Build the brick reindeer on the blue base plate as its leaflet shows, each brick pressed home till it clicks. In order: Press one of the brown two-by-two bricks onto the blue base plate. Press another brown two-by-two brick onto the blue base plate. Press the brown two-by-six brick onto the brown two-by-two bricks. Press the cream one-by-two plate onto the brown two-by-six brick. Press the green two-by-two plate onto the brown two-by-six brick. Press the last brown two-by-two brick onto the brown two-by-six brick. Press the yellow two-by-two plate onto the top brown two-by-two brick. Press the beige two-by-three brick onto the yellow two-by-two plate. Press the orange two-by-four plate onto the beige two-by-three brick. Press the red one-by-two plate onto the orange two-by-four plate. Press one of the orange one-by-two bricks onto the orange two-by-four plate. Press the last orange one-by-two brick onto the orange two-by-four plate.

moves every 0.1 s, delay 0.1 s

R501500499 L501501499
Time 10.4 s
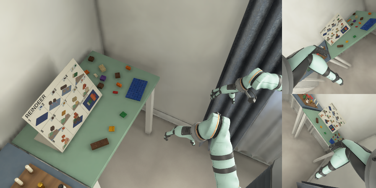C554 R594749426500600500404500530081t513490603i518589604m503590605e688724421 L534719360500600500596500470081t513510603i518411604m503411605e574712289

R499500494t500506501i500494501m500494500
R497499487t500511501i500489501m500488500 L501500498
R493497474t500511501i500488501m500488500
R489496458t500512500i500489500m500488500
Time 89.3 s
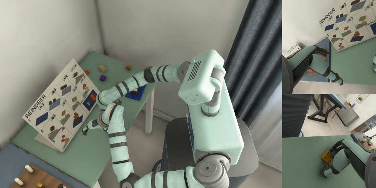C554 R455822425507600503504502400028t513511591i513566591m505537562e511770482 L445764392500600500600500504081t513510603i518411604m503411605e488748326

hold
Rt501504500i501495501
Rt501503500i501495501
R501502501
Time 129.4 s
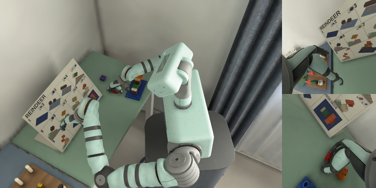C554 R457822490502600493401503515016t514519590i514559591m505537555e548763512 L419764399500600500600500505081t513510603i518411604m503411605e463747333

R503482502500495500500
R505476505500486500500
R506477507499477499500m500501499
R507481508499472499500e486440525
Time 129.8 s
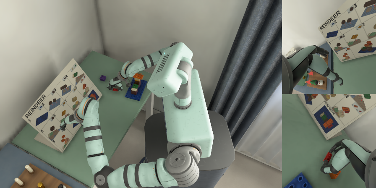C554 R458813492503600493400503500016t514519591i514558591m505537554e547748520 L419764399500600500600500505081t513510603i518411604m503411605e463747333

R508484510499470499500e482439519
R508486512499469499500e484451512
R508487514500469499500e491474505
R509488514499469500500e499499500
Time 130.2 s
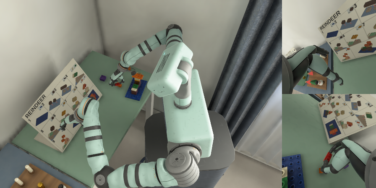C554 R462807497508600495410505456017t514519591i514558591m505538553e542730526 L419764399500600500600500505081t513510603i518411604m503411605e463747332

R510488514499469500500
R511489513499469499500
R511490513499469498500
R511489514500468498500
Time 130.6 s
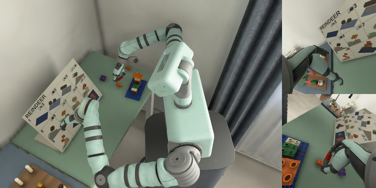C554 R466802503510599498440505420017t514519591i514558591m505538553e541732525 L419764399500600500600500505081t513510603i518411604m503411605e463747332

R511489513501468499500
R512490512501469499500
R514490512501469498500
R515490512501469498500
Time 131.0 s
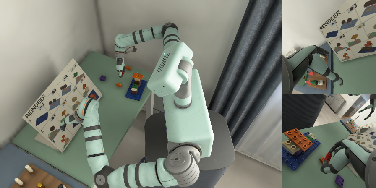C554 R471797509511599504483506402017t514519591i514558591m505538553e535730526 L419764399500600500600500505081t513510603i518411604m503411605e463747332

R516490510501468499500
R518491508501468499500
R519492506501469498500
R520493503501469498500
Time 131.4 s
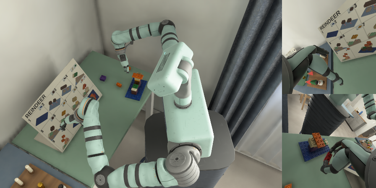C554 R478792514508599510530507405017t514519591i514558591m505538553e532725527 L419764399500600500600500505081t513510603i518411604m503411605e463747332

R522494500501469499500
R523496497501469499500
R523499494501469499500
R522501493501468500500
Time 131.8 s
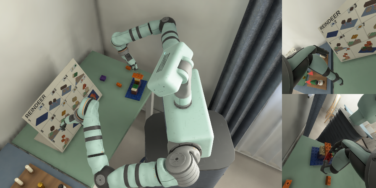C554 R486790514504599514570508429017t514519591i514558591m505538553e534722527 L419764399500600500600500505081t513510603i518411604m503411605e463747332

R520504494501470500500
R517507495501474499500
R512509496501482499500
R507512498501491500500
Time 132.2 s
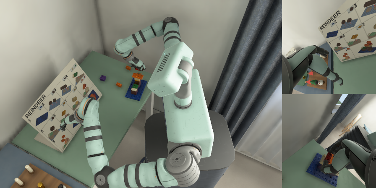C554 R494792512497599516593508464017t514519591i514558591m505538553e537723527 L419764399500600500600500505081t513510603i518411604m503411605e463747332

R504511499
hold
hold
hold
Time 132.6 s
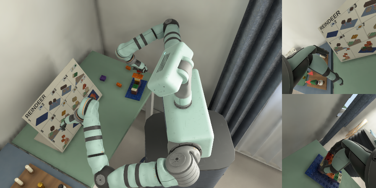C554 R495795511496599516595509469017t514519591i514558591m505538553e538725526 L419764399500600500600500505081t513510603i518411604m503411605e463747332

R499503497502500502500 Le496503502
R498505496503500503500
R498505497502501502500
R500505499
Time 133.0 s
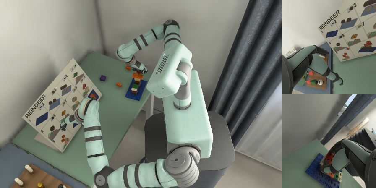C554 R494796511494598519594512469017t514519591i514558591m505538553e538727526 L419764399500600500600500505081t513510603i518411604m503411605e462748333

R502506498
R501504498
R500502499
hold
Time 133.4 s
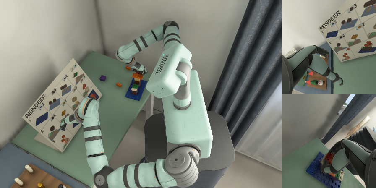C554 R494798510494598519594512468017t514519591i514558591m505538553e538728526 L419764399500600500600500505081t513510603i518411604m503411605e462748333

R501502499
hold
hold
R501503499
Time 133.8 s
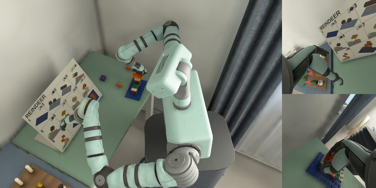C554 R494798510494598519594512468017t514519591i514558591m505538553e538728526 L419764399500600500600500505081t513510603i518411604m503411605e462748333

R501504499
R501505499
hold
R501504500
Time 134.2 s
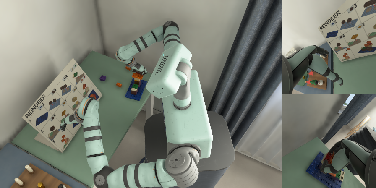C554 R494799510494598519594512468017t515519591i514559591m505538553e537729526 L419764399500600500600500505081t513510603i518411604m503411605e462748333

hold
R501504499
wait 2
R501505499
hold
Rt498502500i500495499
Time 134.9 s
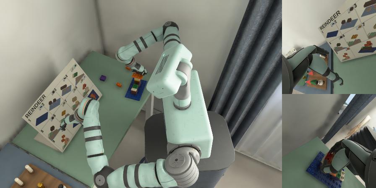C554 R494800510494598519594513469017t515519590i514559591m505538553e537729526 L419764399500600500600500505081t513510603i518411604m503411605e462748333

Rm500500501
Rm500500502
R500501500i500497499
R501500500t500501500i500499500m500500501
Rt500499500i501500500m500500499
R502500499500501499500t500498500i500501500
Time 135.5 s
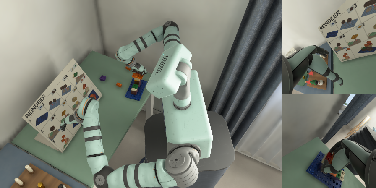C554 R494799510494598519594512468017t514519590i514559591m505537554e537729526 L419764399500600500600500505081t513510603i518411604m503411605e462748333

Rt500497500i500502500
R501501499500500500500t500497500i499503500
Rt500495500i499506500m500500501
Rt498495500i499506500m500499504
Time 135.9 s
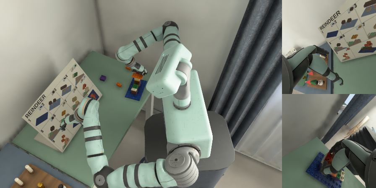C554 R494799510495598519594511468023t514515591i514563591m505537554e537729526 L419764399500600500600500505081t513510603i518411604m503411605e462748333

R501499499i499505500m500499506
R500493499t499498500m500500506
R496486499m500500505
R481482495498503499500
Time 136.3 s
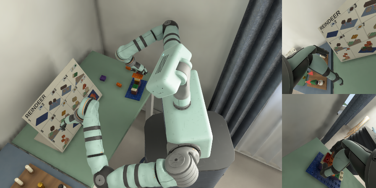C554 R493796510494598519594512468028t513511591i513567591m505537561e536726526 L419764399500600500600500505081t513510603i518411604m503411605e462748333

R463482492495506499500
R453488490494507499500e457501497 Le499497501
R449497490493508499500e459520495
R452512490492508499500e459536491
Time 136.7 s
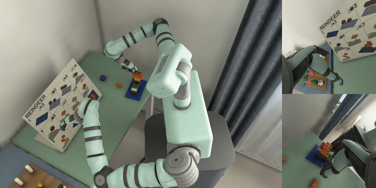C554 R474791506499599511590506457028t513511591i513567591m505536562e519727526 L419764399500600500600500505081t513510603i518411604m503411605e462748333

R458525490493508499500
R474535493494507500500
R490539496495506501500
R499532498497504501500
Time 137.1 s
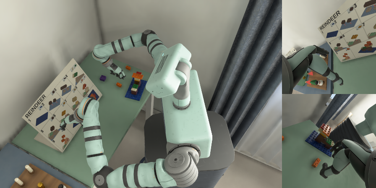C554 R461804504501600501585499447028t513511591i513567591m505536562e509743521 L419764399500600500600500505081t513510603i518411604m503411605e462748333

R502521498499502501500
R502511498
R501504499
hold
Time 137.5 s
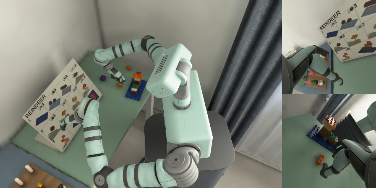C554 R462810504501600500584499446028t513511591i513567591m505536562e509748519 L419764399500600500600500505081t513510603i518411604m503411605e462748333

hold
R502513498
R503525497
R503524498
R502517499
